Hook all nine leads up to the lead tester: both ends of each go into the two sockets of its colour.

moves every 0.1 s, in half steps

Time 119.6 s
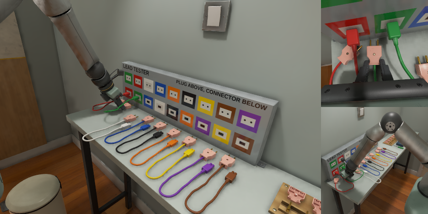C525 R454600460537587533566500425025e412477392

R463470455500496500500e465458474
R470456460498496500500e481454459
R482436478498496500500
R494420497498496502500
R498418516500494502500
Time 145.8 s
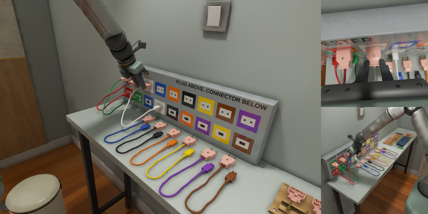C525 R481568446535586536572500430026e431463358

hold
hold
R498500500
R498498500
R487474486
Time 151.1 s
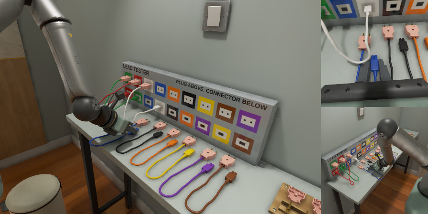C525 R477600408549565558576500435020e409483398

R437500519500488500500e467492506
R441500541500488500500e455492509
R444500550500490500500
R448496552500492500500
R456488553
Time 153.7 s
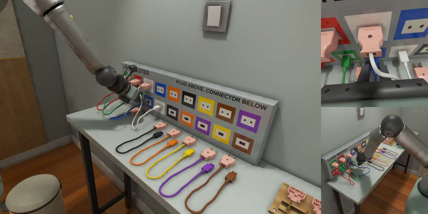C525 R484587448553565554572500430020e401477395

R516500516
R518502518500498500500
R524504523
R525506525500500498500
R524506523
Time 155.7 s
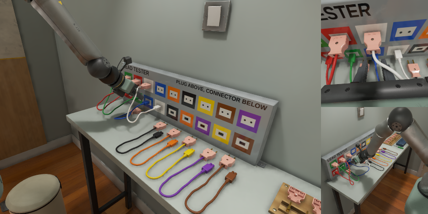C525 R477576442552566554572500431031e396467386

R440458459491500509500e468442432
R448496484484502516500
R462540516477504524500
R479570538475504523500
R491580543477504522500
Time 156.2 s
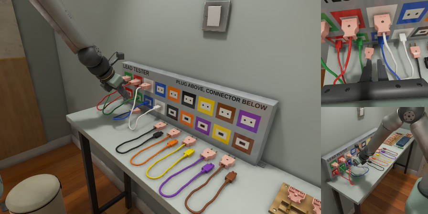C525 R466580440542581541570500429012e399461379

R499576540486502516500
R512568534495500507500
R511548523498500502526
R505522511
hold
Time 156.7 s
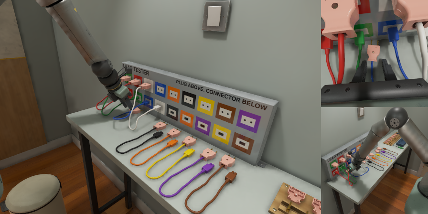C525 R467594448536586535569500428038e410471387

hold
hold
hold
R501514510500496500500
R502528518
R506532517
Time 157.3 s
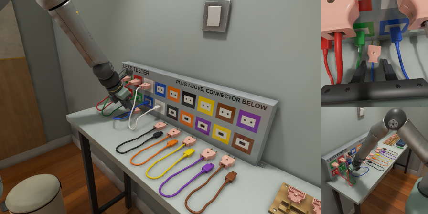C525 R468597450536586535570500429038e411474389

R507526513500498500500
R503518508
R502508504
hold
R502502502500500500462
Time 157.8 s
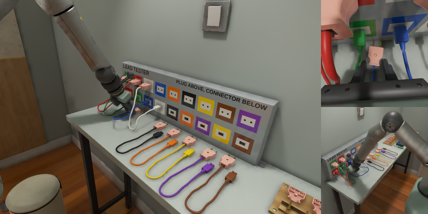C525 R468601451535586536571500430038e412476391

hold
hold
hold
hold
hold
R486494480
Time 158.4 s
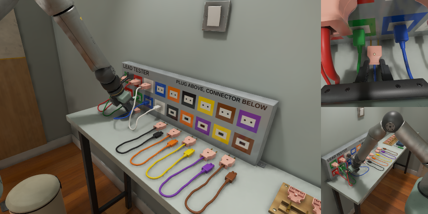C525 R468601451535586536571501430025e412476391

R469484456500498500500
R458468445
R462450449498498500500
R472426461
R485408472
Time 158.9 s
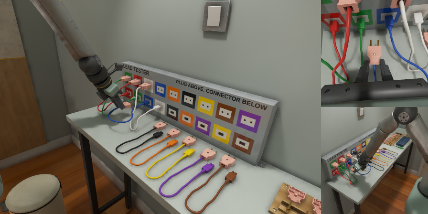C525 R459586438535586536572500431025e403464380

R500400484
R511398491
R521400492
R530406487
R553428480500496500500
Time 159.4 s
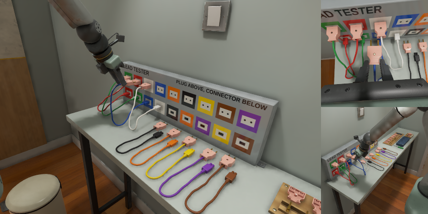C525 R464560434535587536573500431025e406451357

R574454470500494500500
R587486466500494500500
R584512468502492500500
R569544474500494500500
R550560482500496500500
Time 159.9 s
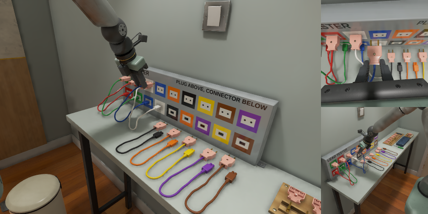C525 R484562426532587538577500436025e420453349

R534550500
R529528509
R517512510
R505504505
hold
hold
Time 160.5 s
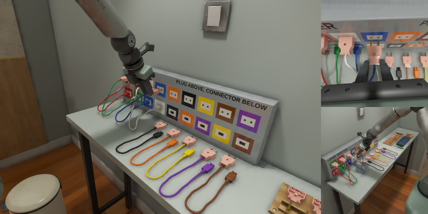C525 R490568428532587539577500436025e428458352

R502500502
R504500502
R507500507
R511500509
R513500514
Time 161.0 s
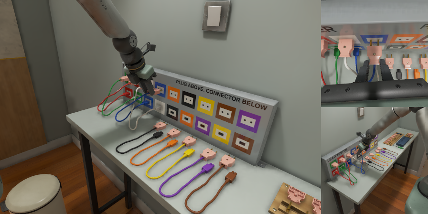C525 R491568429532587539577500436025e429459353

R514500516
R518502518500498498500
R524502523502498496500
R523502525505500495500
R531504532
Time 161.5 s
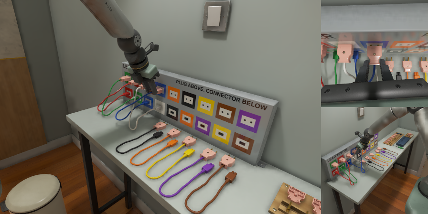C525 R493568432531587538577500436026e431461355

R529504532
R521506525
R509502511505498495500
R498498498502498496500
R495498495502498498500
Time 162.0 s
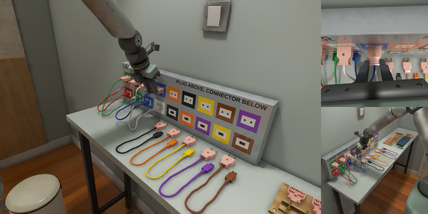C525 R494568432532587538577500436026e431461355

hold
hold
R496498498500500500512
hold
hold
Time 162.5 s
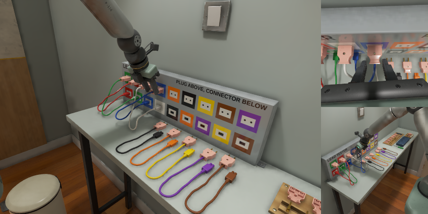C525 R494568432532587538577500436037e430461355

hold
R498496498
R489474489
R483460474
R489488456502502496500
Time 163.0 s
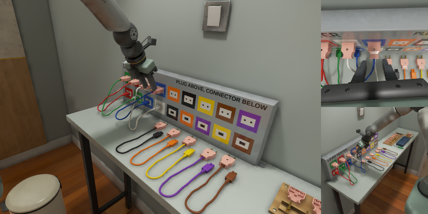C525 R492563429532587538577499436037e427457351

R499528443507504495497
R507554438509504495500
R509562437507504495500
R509566439507504495500
R507564438507504493500
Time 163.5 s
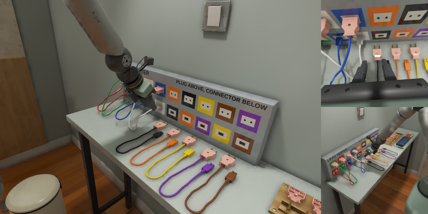C525 R493576413538582543575500433034e431458346

R510564435507504493500
R509564443507504495500e540526503
R516564464506504497500
R519556488
R513534495500502498500
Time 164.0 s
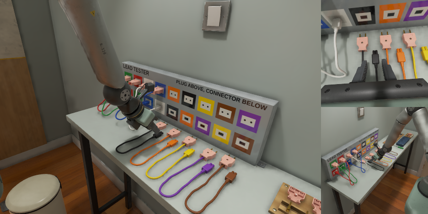C525 R497595400543578546572500431034e442466348

R504510498
hold
hold
R507512509
R514526518
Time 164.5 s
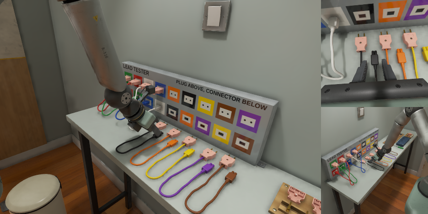C525 R498596401544577545572500431034e443468350

R516528518
R513520512
R507512505
hold
hold
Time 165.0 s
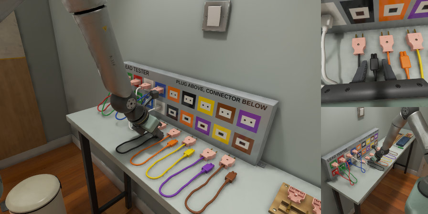C525 R500601404544578545572500431034e447473353

R500498502500500500465
hold
R500500500
hold
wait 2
R489498509500486500500
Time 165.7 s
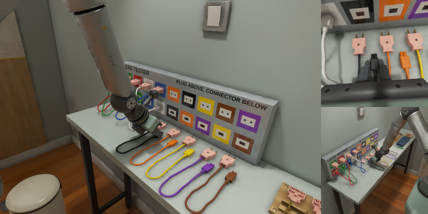C525 R500601404543578546573500432019e447473353

R480498518500472500500
R476500517500466500500
R476498519502466500500
R483482522502476500500
R495466524500488500500
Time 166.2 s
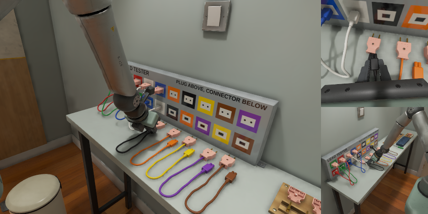C525 R495599409530577556588500452020e452474342

R515456526500508500500
R537454524500528502500
R547462530500536500500
R550472534500534500500
R546482534500524500500
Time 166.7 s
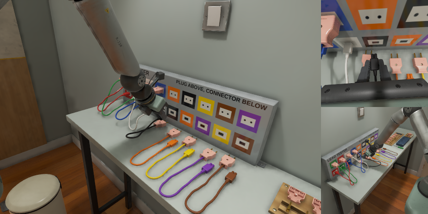C525 R505588418542578547574501433019e443469352

R535490528500512498500
R518496516500504498500
R505500505
hold
R500500502
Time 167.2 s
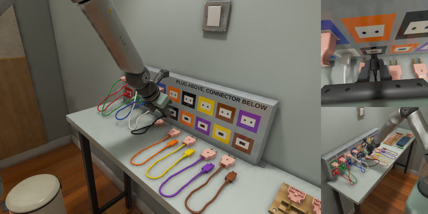C525 R509587421544577546572500431019e443470357

hold
hold
R502500500
R506500503
R509500507
R511500511
